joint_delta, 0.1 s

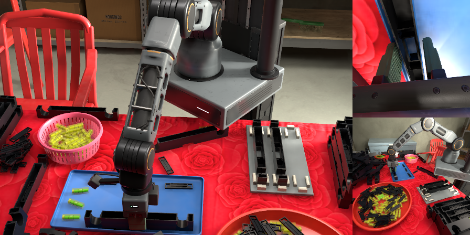R joints -26 59 75 0 46 76, 561 246 32, 1 0 -100, -77 -64 -1, 34. Torso joints 478. Base. Camera 1058 826 866, -60 -55 -58, -68 73 0

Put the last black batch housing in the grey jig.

R500501502501496497500 B500500500
